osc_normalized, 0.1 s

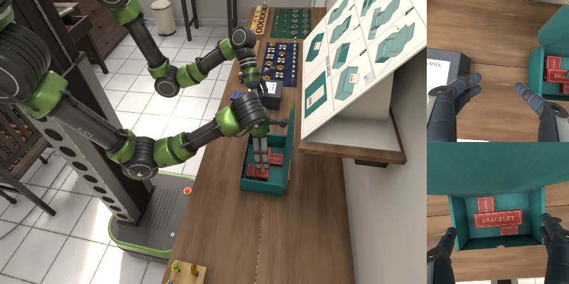R 582 -2 919, 21 0 -98, 1 -100 0, 126, tips 0 -79 143, 12 78 144, -12 78 144. L 548 216 931, 37 0 -93, 1 -100 0, 56, tips 0 37 145, 12 -36 147, -12 -36 146. Base. Camera 599 -549 1581, -22 62 -76, 97 23 -9

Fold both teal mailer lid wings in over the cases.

[-0.004, -0.032, 0.008, 0.005, -0.028, 0.014, -1.00, 0.000, 0.031, 0.009, 0.000, -0.037, 0.009, 0.000, -0.035, 0.010, 0.033, -0.008, 0.008, -0.019, -0.061, -0.055, 0.24, 0.000, -0.043, -0.006, 0.000, 0.032, -0.003, 0.000, 0.036, -0.003, 0.000, 0.000, 0.000]
